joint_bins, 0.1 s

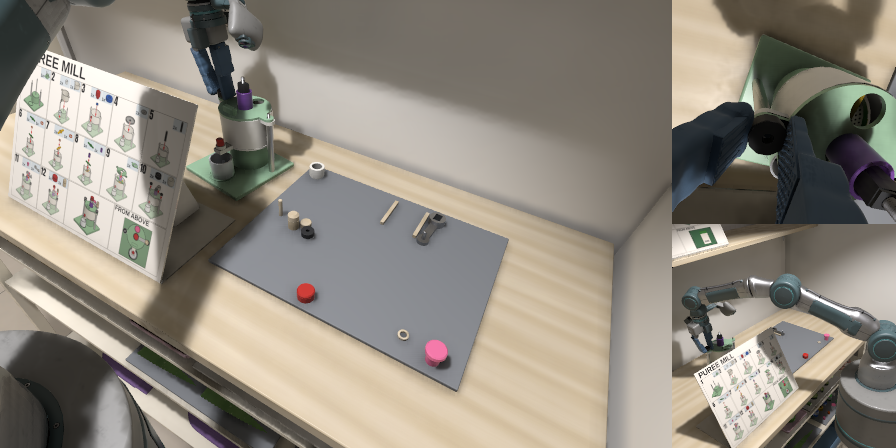R joints -28 60 45 -9 79 -150, 691 308 159, 0 -18 -98, 0 -98 18, 23. Torso joints 234. Base. Camera 113 -322 546, 64 36 -68, 54 -84 6

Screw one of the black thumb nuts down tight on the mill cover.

128 129 125 129 131 134 40 128 128 128 128
